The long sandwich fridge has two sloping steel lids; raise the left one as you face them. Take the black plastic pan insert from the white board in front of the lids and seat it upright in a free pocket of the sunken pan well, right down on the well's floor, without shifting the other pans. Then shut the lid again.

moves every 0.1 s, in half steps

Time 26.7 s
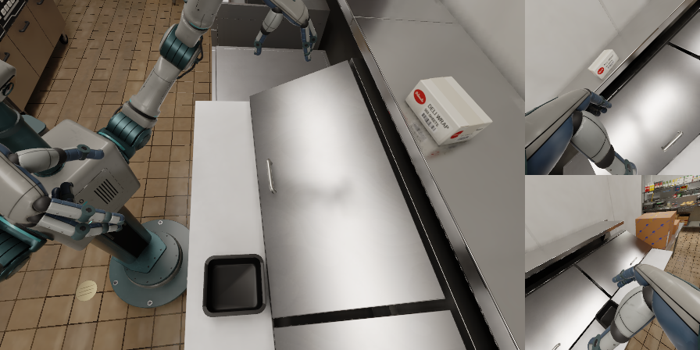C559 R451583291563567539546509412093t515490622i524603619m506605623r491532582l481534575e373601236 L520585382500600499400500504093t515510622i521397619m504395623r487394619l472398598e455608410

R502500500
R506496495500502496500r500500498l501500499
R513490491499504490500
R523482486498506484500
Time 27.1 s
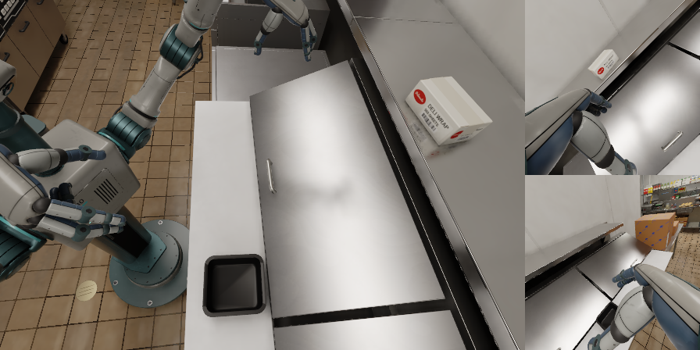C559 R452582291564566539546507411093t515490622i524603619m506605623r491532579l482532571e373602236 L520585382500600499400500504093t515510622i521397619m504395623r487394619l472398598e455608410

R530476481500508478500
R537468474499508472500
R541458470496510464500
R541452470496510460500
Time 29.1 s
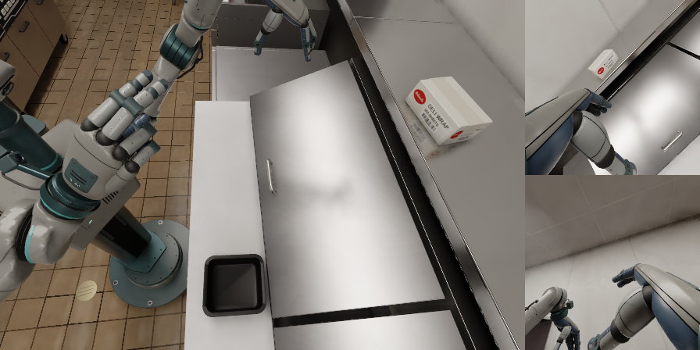C559 R467562312553499585539411475093t515490622i524603619m506605623r491532579l482532571e379620221 L520585382500600499400500504093t515510622i521397619m504395623r487394619l472398598e455608411

R510660533441482528500e503528486
R511668513443490532500e501528486
R517664492445500534500e501526486
R520662476445508536500e501524488
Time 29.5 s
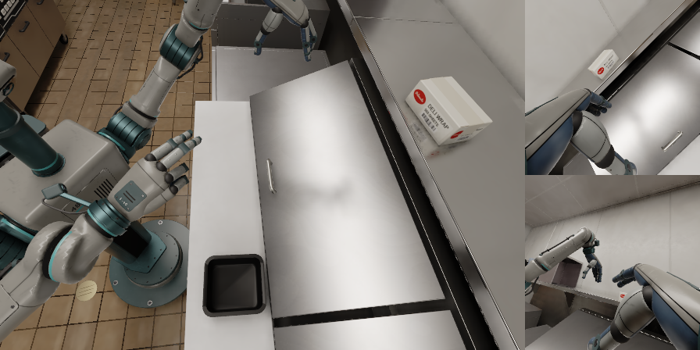C559 R469599318538546580559421517093t515490622i524603619m506605623r491532579l482532571e379627218 L520585382500600499400500504093t515510622i521397619m504395623r487394619l472398598e455608410

R520650460449514535500e499520490
R520638446453520531500e497518492
R518624438457526529500e497518492
R517608430460530524500e499518494
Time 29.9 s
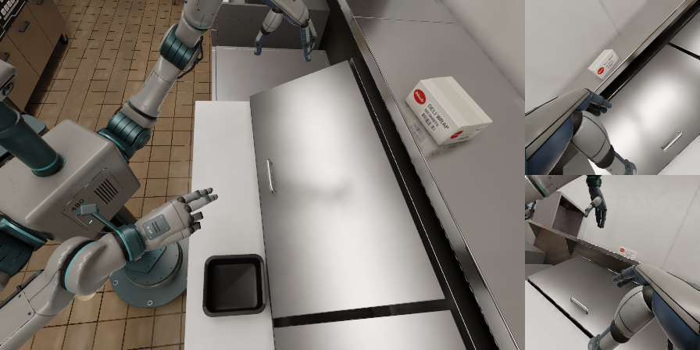C559 R473633307531579553579448531093t515490622i524603619m506605623r491532579l482532571e378631215 L520585382500600499400500504093t515510622i521397619m504395623r487394619l472398598e455608410

R517592428464530518500e497514494
R515578428467530513500e498512496
R511562432471530511500e498510496
R507548437475528509500e500512496
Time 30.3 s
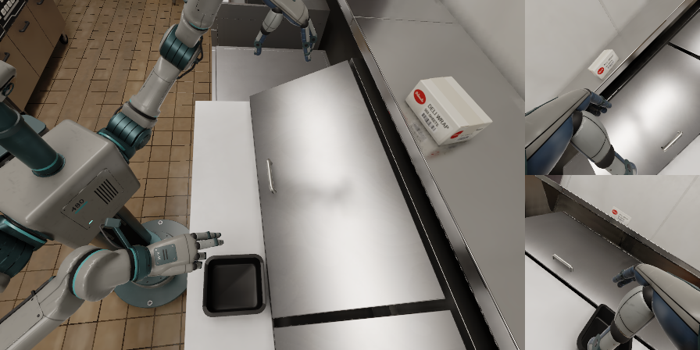C559 R477654288528593522593468520093t515490622i524603619m506605623r491532579l482532571e377635214 L520585382500600499400500504093t515510622i521397619m504395623r487394619l472398598e455608410

R506536445478524504500e500508498
R505528455482520502500e500506498
R504520465486516501500
R501512476492512501500
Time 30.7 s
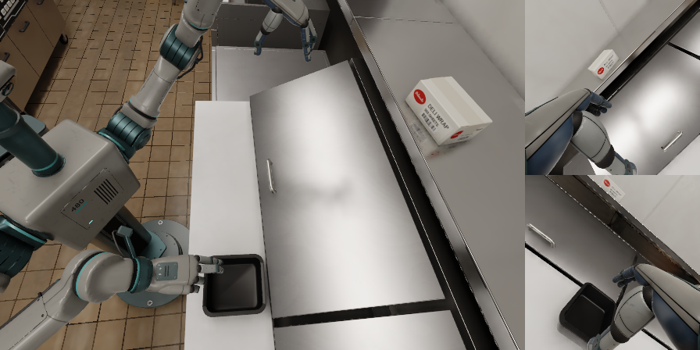C559 R478661277528596505596472509093t515490622i524603619m506605623r491532579l482532571e377637213 L520585382500600499400500504093t515510622i521397619m504395623r487394619l472398598e455608410

R501508486494508501500
R501504494
hold
hold
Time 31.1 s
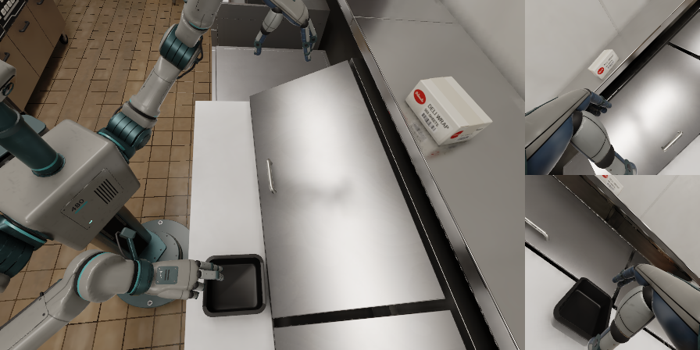C559 R478662274528596502596472506093t515490622i524603619m506605623r491532579l482532571e377636214 L520585382500600499400500504093t515510622i521397619m504395623r487394619l472398598e455608410

R498502500t500502500i500498501m500498500 L498518496500500498500t500498500i500502501m500502500r500502500l500502501
R498506500t500512500i500490503m500488500 L495538490500498496500t500488500i500511503m500512500r500512500l500508504
R500510502t500512500i500490503 L490560485501496492500r500512500
R500512502t500511500i500490503m500488500 L488578479501496490500t500489500i500510503m500512500r500511500
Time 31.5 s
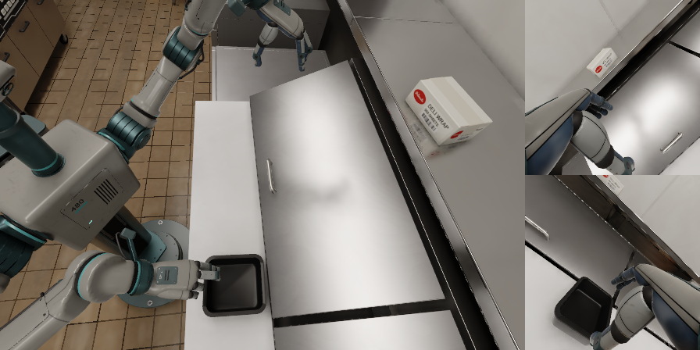C559 R478663275528596502596472506082t515499622i524596622m506596623r491532579l482532571e377637213 L519593380503600500400503502081t515501622i521405621m504404623r488404620l472405602e455614418

R500514500t500512500i500489502m500488500 L488590477499496490500t500488500i500509502m500512500r500511500l500506502e508570553
R500516500t500511500i500488501m500488500 L487594475499496490500t500489500i500510501m500512500r500511500l501506502e513576543
R502518500t500509500i500489500m500489500 L487592473501496490500t500491500i500506501m500505500r500509500e508570535
R500520498t500506500i500498500m500495500 L485592473501496492500t500495500i500503500m500504500r500504500l500503501e501562530
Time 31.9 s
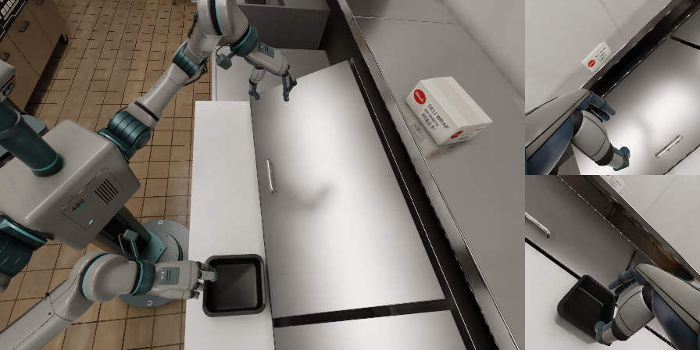C559 R478666275528596502596472506058t515510622i524583623m506584623r491532579l482532571e377638213 L517610375511599500401511499059t515490622i521415623m504416623r488415620l472411604e457630428

R498522498t500504500i500499500m500497500 L485594473501496490500t500502500i500502500r500502500l500503501
R498524500t500498500i500498500m500497499 L485594473501494490500t500502500i500501500l500503501
R500526502t501512498i499489499m500489498r500499496l501499497 L485592475501494490500t500499500i500502500l500503501
R502526500t500501500i500498500m501500500r500500499l501500500 L485594475501496490500t500498500i500499500m500501500l500503501
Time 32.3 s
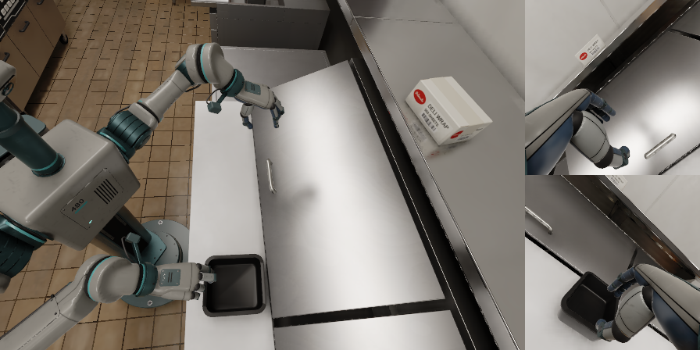C559 R478672275528596502596472506047t515515622i524578623m506576622r491531578l482532570e377640213 L513633369521598502402521494056t515489622i521417623m504419623r488418620l472415605e455643434

R500522500t501512498i500497500m500496500r500499498l501500499 L485594475499496490500t501488498i500505500m500504499
R500520500t499496500i500504500m500506501r500500501l500501502e502516496 L487594475499496490500t500498500i500498500m500501500
R500518500 L496594478501496492500t500490499i500503500m500503500
R500516500 L506594483501498494500t499505500i500500499m500498500l500499500
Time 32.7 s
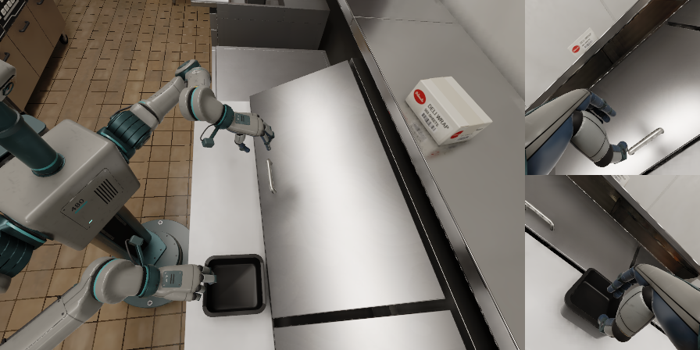C559 R478676275528596502596472506041t516521621i523577623m506576623r491531578l482532570e377642212 L511651365528596502404528491047t516482622i521418623m504421623r488418620l472417606e453653437

R500514500 L519590492t500498500i499500500m500500499l500501500
R500510500 L528578499t500506501i500499500m500498500
R500508500 L524560503l500501500
R500506500 L518540502t500504500l500502501
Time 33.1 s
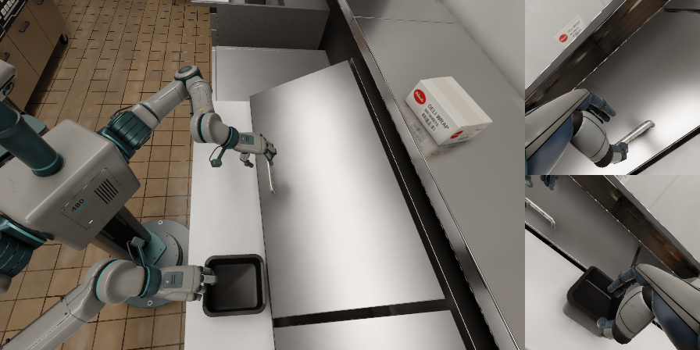C559 R478679275528596502596472506047t515517621i523579623m506579623r491531578l482532570e377643212 L516671363529596503405529491050t515484622i521419623m504420623r488418620l473418606e450660438

R500504500 L510520501m500499500
Ll500501500
Ll500498500
hold
R500502500t500504500i500495500m500495500 L500502500t500496500i500502500m500505500r500505500l500505501
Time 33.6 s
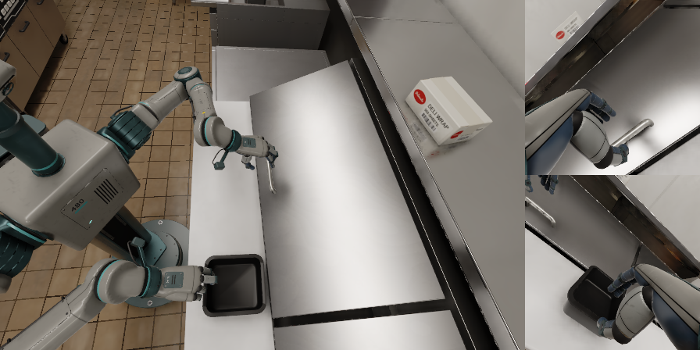C559 R478680275528596502596472506048t515517621i523579623m506579623r491531578l482532570e377643212 L518674363529596503405530491052t515486622i521419623m504419623r488418620l473417606e450661439

R500516496 L506516499500500498500l500505501
R497534494i500495500m500495500 L514532499500500496500t500496500m500505500r500505500l500505501
R499550494t500503500i500496500m500495500 L520548500499500494500i500501500m500505500r500506500l500505501
R504558496i500496500m500495500 L524558499501500492500i500502500m500505500r500506500l500505501
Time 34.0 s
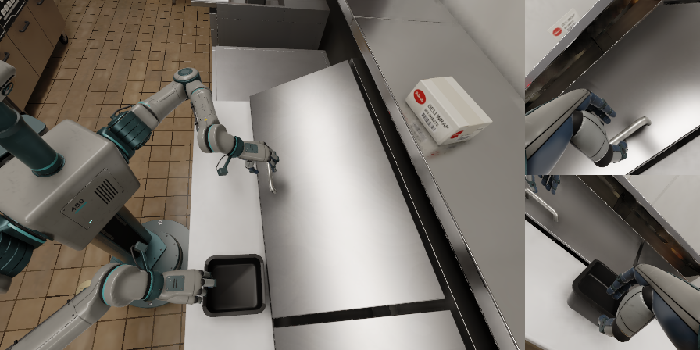C559 R478688273528596502596472506037t515521622i523572623m506572623r491531578l482532570e377646211 L521682363533594503406533491043t515482622i521421623m504426623r488426620l473425608e449662439

R508558497t500503500i500496500m500495500 L524560499501500488500t500498500m500505500r500506500l500505500
R510552499t500503500i500496500m500495500 L522554502501500486500t500496500m500505500r500506500l500504500
R510544501t500504500i500496500m500495500 L516546502501500486500t500496500i500503500m500505500r500506500l500504500
R508534501t500504500i500496500m500495500 L512534501501500488500t500495500i500507500m500505500r500506500l500506500
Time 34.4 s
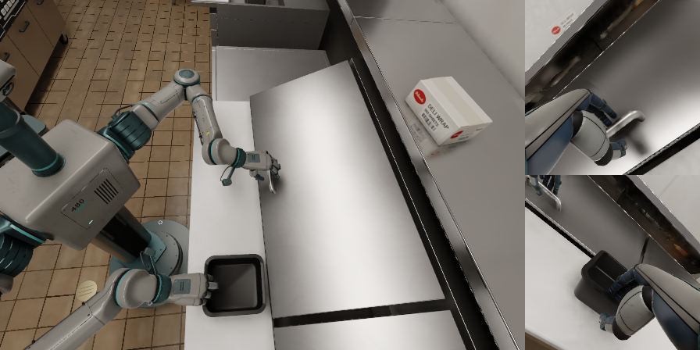C559 R480699273527596502596473506027t515524622i523567623m506566623r491531578l482532570e379650211 L526693364542591504410542491035t515478622i521424623m504432623r488433620l473430608e447664440

R504520502t500504500i500495500m500495500 L506520501t500495500i500508500m500505500r500506500l500506500
Rt500504500i500495500m500495500 L502506500500500498500t500495500i500508500m500505500r500506500l500505500
Rt500504500i500495499m500495500 Lt499495500i500508500m500505500r500506500l500505500
Rt500504500i500495499m500495500 Lt499495500i500508499m500505500r500501499l500505500
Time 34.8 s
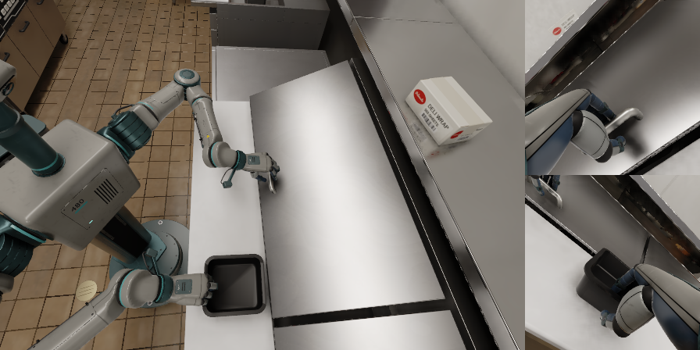C559 R480700273527596502596473506018t515528622i523562623m506561623r491531578l482532570e380651211 L527694364544590504411544491023t515473622i521433623m504437623r487438620l472435608e447665440

Rt500504500m500495500 Lt500495500i500508499m500505500l500499500
Rt500504500i500499500m500500499 Lt500495500m500505500r500500499
Rt500504500 Lt500495500i500499500m499500500
Rt500505500m500502500 Lt500495500m500499500
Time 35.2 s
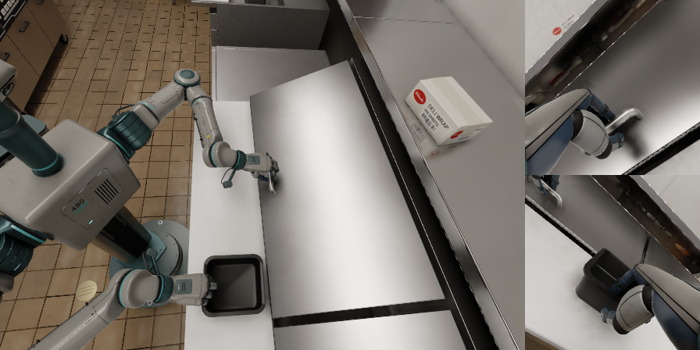C559 R480700273527596502596472506011t515533622i523559622m506559622r491531578l482532570e380651211 L527694364544590504411544491013t515467622i521437623m504441624r487438619l472435608e447665440

Rt500505500i500499500 Lt500495500
Rt500505500i500503500 Lt500495500
Rt500504500 Lt500495500
Rt500504500 Lt500495500
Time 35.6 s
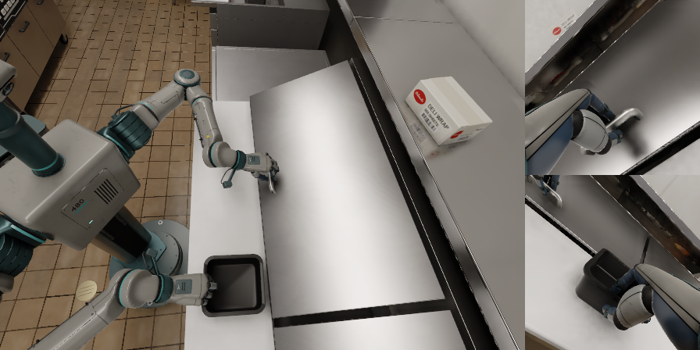C559 R480700273527596502596472506007t516539622i523562623m506560623r491531578l482532570e380651211 L527694364543590504410544491008t515461622i521435623m504439624r487437620l472435608e447665440

Rt499504500 Lt500496500
Rt499504500 Li500502500m500502500
Rt500500499i500498500m500498500 Lt502486493i500510498m500506498r500503499l500501500
Rt502512494i499492498m500492497r500500497l501500498 Lt504472482i499519494m500511495r501505498l500502500
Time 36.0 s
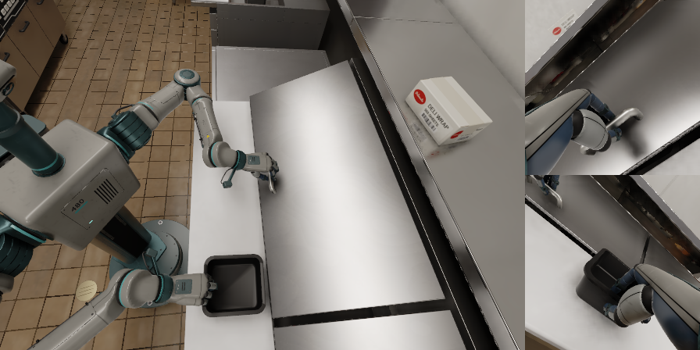C559 R480700273527596502596472506004t515542622i523562623m506559623r491531578l482532570e380651211 L527694364543590504410544491005t515458622i521436623m504440624r487437620l472435608e447665440

Rt504526485i498484495m499485492r500499496l501499496 Lt507463473i499525491m501514493r501507498l500503500
Rt507537474i497478491m498479487r500499496l502499496 Lt506465475m501512494l500503500
Rt506535475i497481492r500499496l502499496 Ll501504500
Rt507535476m498480489r500499496l502500496 Li496521492
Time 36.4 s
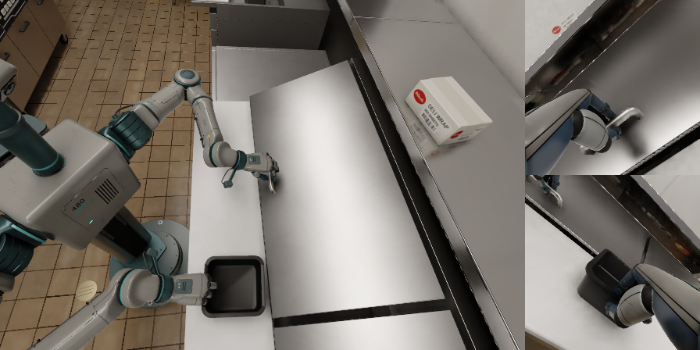C559 R480700274527596502596473506000t514545620i518557621m506556622r492530574l483531565e380651211 L527695364543590504410543491000t516456620i524440622m505443622r488440619l473436608e447665440

Rr500499496l501499496 Ll500505499
Rt507534476i502481493r500499496l501499496 Lm500510495r500505498l500507499
Rr500499496l501499496
Lt507466477l502504499
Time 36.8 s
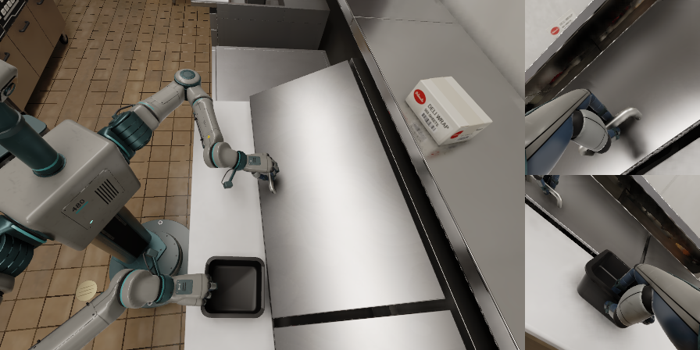C559 R480700273527596502596473506000t516545620i524557622m507556622r492529569l484530560e380651211 L527695363543590504410543492000t515456620i516440622m504444622r487441619l471437608e447665440

R496496500i496482493r500499496l500500498
R496496500
Rr500500496l500501499 Li504522492m501509496l502502500
Rt506534476i502480492l500501499
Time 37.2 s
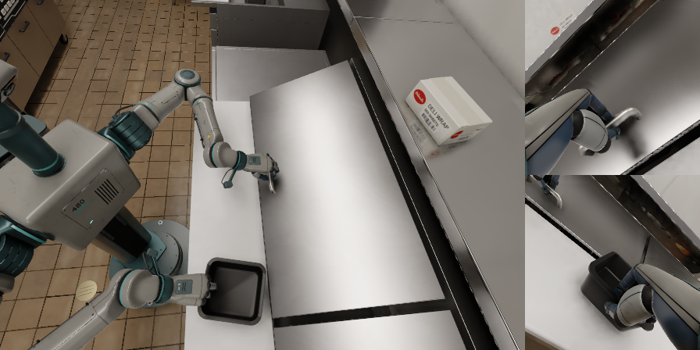C559 R480700273527596502596473506000t515545620i517557621m506555622r492528566l483531558e380651211 L527695363543590504410543492000t515456620i516440622m504444622r487441619l472437608e447665440

hold
R496496502m499483489r500500497 Lt506466477l501505499
R496486500
R492474501 L496492500
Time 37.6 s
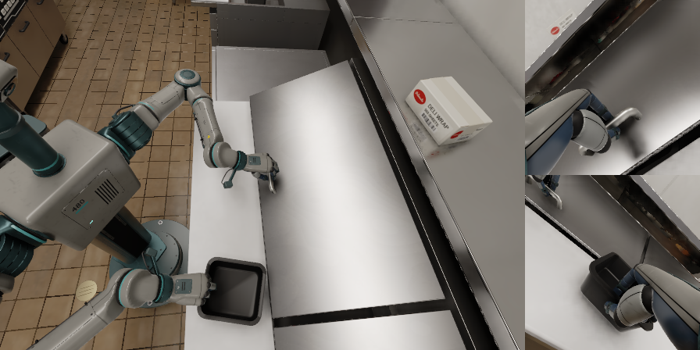C559 R480698273527596502596473506000t515545620i518557621m505554622r492528565l483531557e380650211 L527695363543590504410543492000t515456620i517440622m504444622r487441619l472437608e447665440

R474472499500496498500 L492478501498498502500t506467477i503523492l500502500
R455474495500494498500t504534476m500484490 L486460501499498506500
R453480495 L478432498499498508500t507465475i501522492m501510495r501504499l501502500
R461484496500498498500 L471408495499498510500l501503500
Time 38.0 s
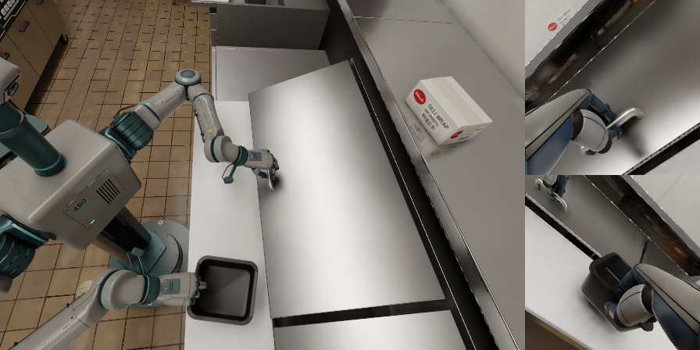C559 R474694273527596502596473509000t515545620i518557621m506555622r492528564l483531557e371649210 L526691364537593503408537491000t517458621i526441622m504444622r488441619l472438608e447664440

R476492497500498500500 L471380495499500514500
L473370495500500518500i490518493r500504499l500504499
L479364494500500516500l500505499
Rt503534477i501479492m499483490 L485366495499500512500
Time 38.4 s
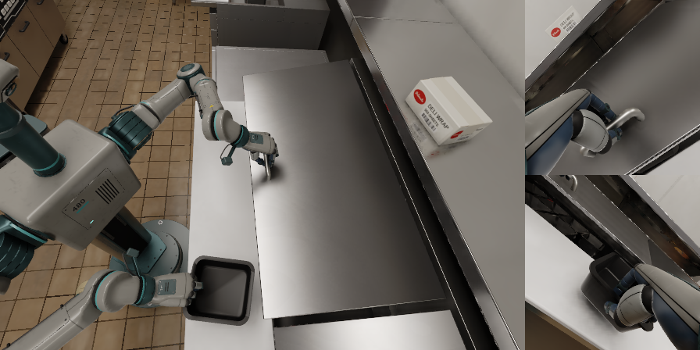C559 R471694273527596502596473509000t515545620i518557622m506555622r492528564l483531557e369649210 L520666363521598502403521490000t516458621i524442622m505445622r488441619l472439608e453655437

L494364499499500508500i495519492r500505498l500502500
L500366502500500504500
R496498498i498485494 L508366503
R496498498i497488496m499480488 L516370502i500520493l501505499
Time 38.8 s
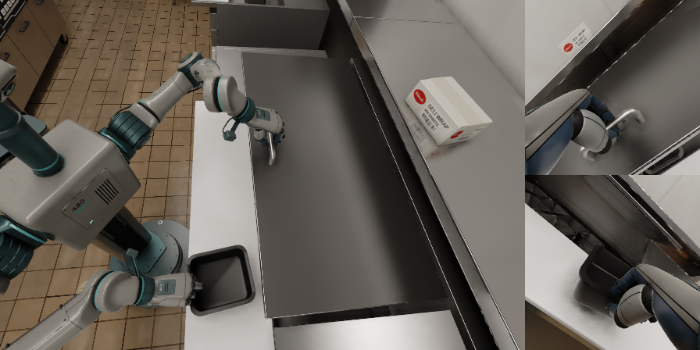C559 R471694272527596502596473510000t514544620i525555621m505557623r492528564l483531557e369649210 L521642363516599502402517491000t516458621i519442622m505444622r487442619l472438608e457641432

L523370506499498494500
L529372505499498492500e514444464
R498498500502500498500 L537376506501498488500l501502500e514448462
Ri497486495e498508500 L541380506503498486500
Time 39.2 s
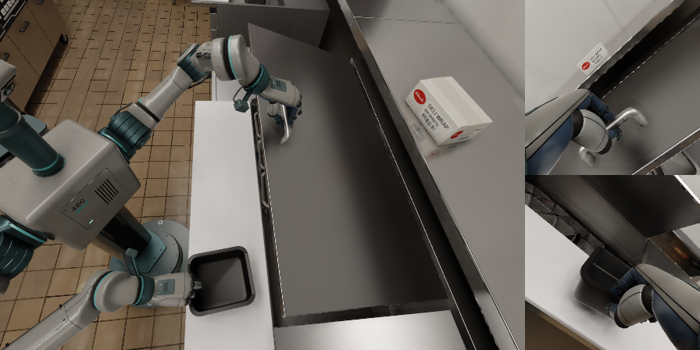C559 R471693273527596503596473509000t514544620i524556621m506557623r492528564l483531557e369649210 L529619364520598502402520491000t516458621i522442622m505446621r487443618l472439608e460629424

L545384505502496484500
R500500500 L549388505502498480500i498520492m500507496r501503499l500505499
R515496508500500498500 L549398505502500478500
R528492519500500496500 L549406505502500480500
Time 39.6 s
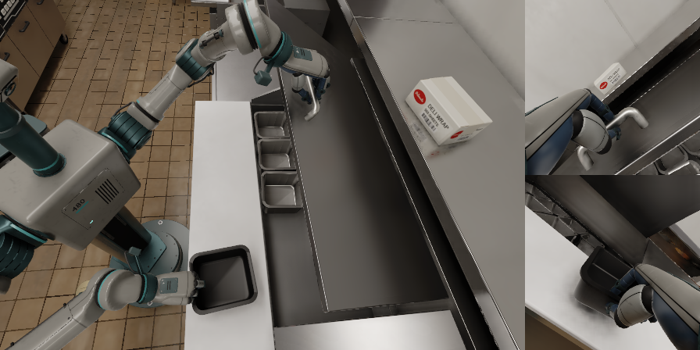C559 R474693274527596503596472509000t513544620i523555621m506557623r492528564l483531557e371650210 L541599365532595503406532491000t516457620i522443622m504447620r488444618l472440608e462619415

R535490523 L541422504500498482500l501502500
R532490521502500496500 L524442503501498486500
R519492512 L508462501501498490500
L494476499t506465476l501505499
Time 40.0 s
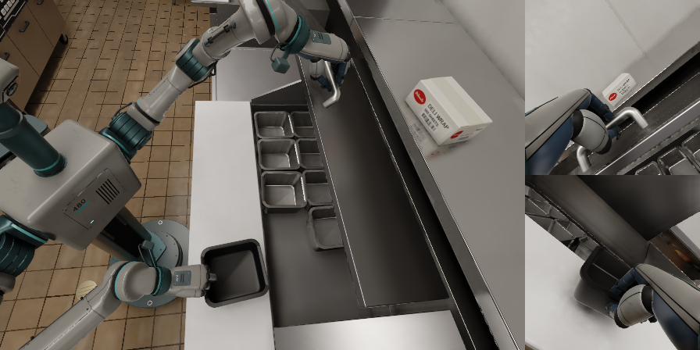C559 R480692278529596503595471509000t513544620i523555621m506557623r492528564l483531557e380648212 L548591366538592504408538491000t516456620i522443622m504448620r488444618l472439608e463615409

L488482497500500496500
Rt506534477m498479487
Ll501503500
hold
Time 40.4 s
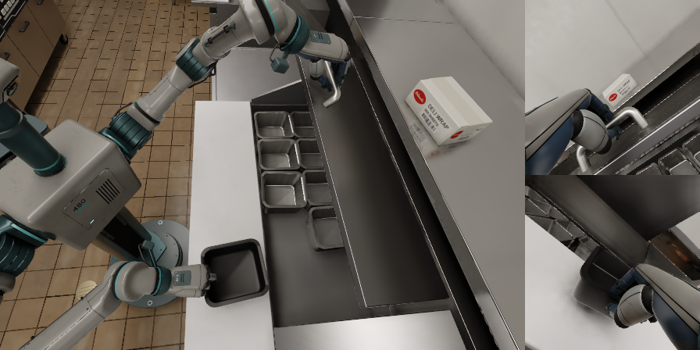C559 R480692278529596503595471509000t514544620i523555621m507557623r492528564l483531557e380648212 L548591366539592504408539491000t516456620i522443622m504448620r488444618l472439608e463615410

R492496499
R489496495 Ll501505499
hold
hold
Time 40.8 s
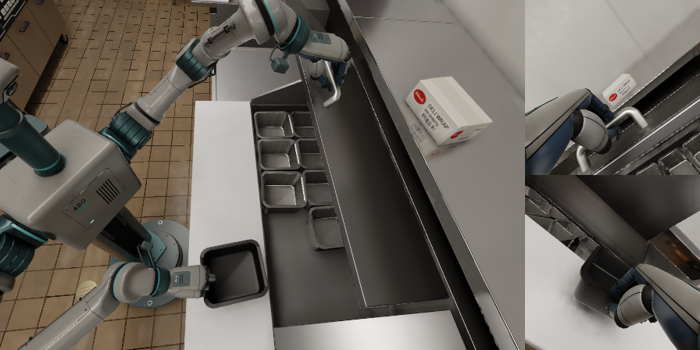C559 R480692277529596503595471509000t514544620i523555621m507557622r492528564l483531557e379648211 L548591366539592504408539491000t516456620i522443622m504448620r488444618l472439608e463615410

Ll501503500
hold
R496496498t507534476
R512496499 Ll501505499
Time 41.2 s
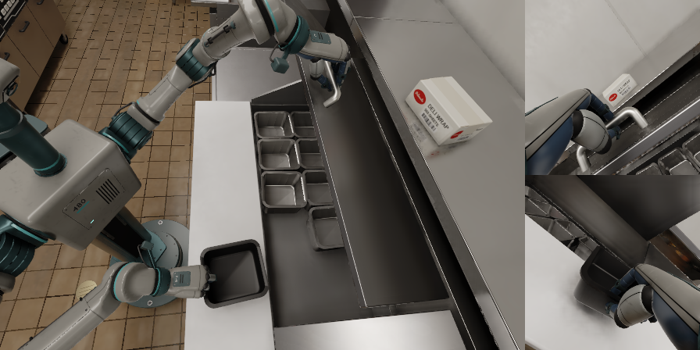C559 R480692277529596503595471509000t514544620i523555621m507557622r492528564l483531557e380648211 L548591366539592504408539491000t516456620i522443622m504448620r488444618l472439608e463615410

R534496500500502500500
R562498501500506500500
R583496501500508500500e577498524 Ll501503500
R593496500500506500500e582498534
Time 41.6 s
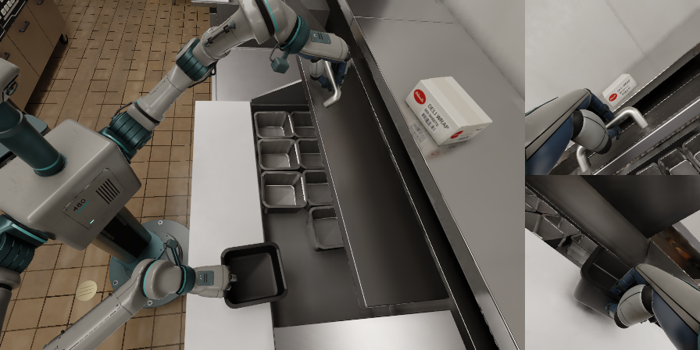C559 R496692278527596502596473506000t514544620i523555621m507557622r492528564l483531557e392647215 L548591366539592504408539491000t516456620i522443622m504448620r488444618l472439608e463615410

R597496502500506500500e580498538
R601494501500508498500e581498546 Ll500505499
R601494503500508498500e578502550
R599496506500506498500e576508556
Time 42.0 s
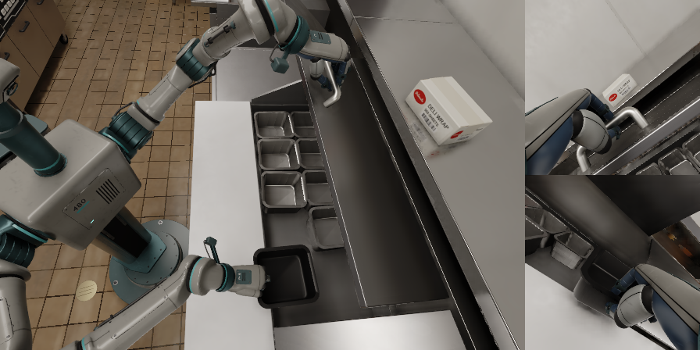C559 R519692278525597500597475501000t514544620i523556621m507557622r492528564l483531557e410646224 L548591366539592504408539491000t516456620i522443622m504448620r488444618l472439608e463615410

R599498508500506498500e573508563 Ll501503500
R596502510t508534476m498478486e570510569
R591512509500504498500e564522572
R570538497 Ll501505499
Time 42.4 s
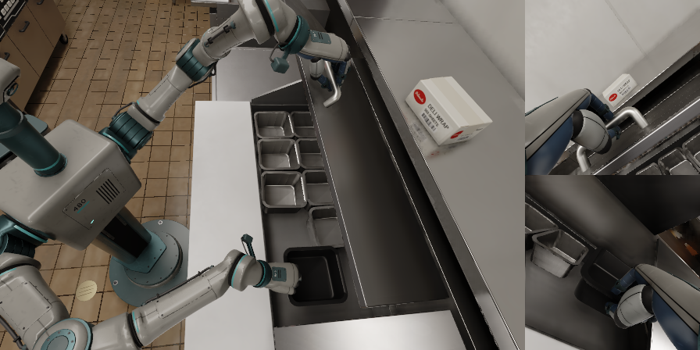C559 R541696280524597499597476498000t514544620i523556621m506556622r492528564l483531557e425649239 L548591366539592504408539491000t516456620i522443622m504448620r488444618l472439608e463615409

R547562485
R522576478502502496500
R503580476e507548505 Ll501503499
R496578480
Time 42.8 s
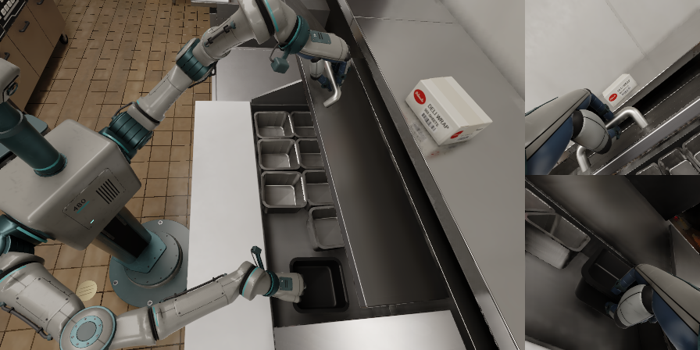C559 R546713276524597500597476497000t515544620i523556621m506556622r492528564l483531557e430658245 L548591366539592504408539491000t516456620i522443622m504448620r488444618l472439608e463615410

R495574486
R495562494500500502500 Ll500501500
R496550496499500506500
R496538498499500510500
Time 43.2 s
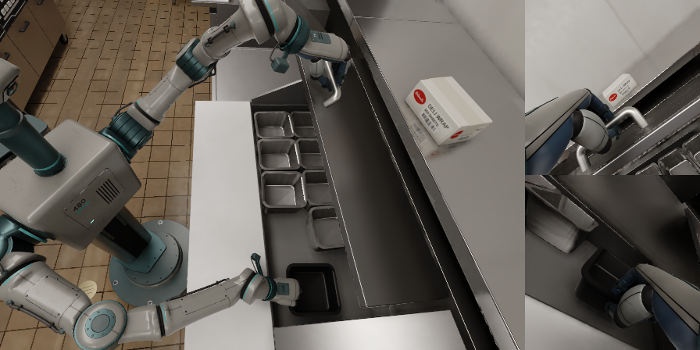C559 R546728275520598499598480497000t515544620i523556621m506556622r492528564l483531557e431664248 L548591366539592504408539491000t516456620i522442622m504448620r488444618l472438608e463615410

R498526498501500512500
R498518498501500512500i497485494m499479487
R496514498499500510500
R496506500
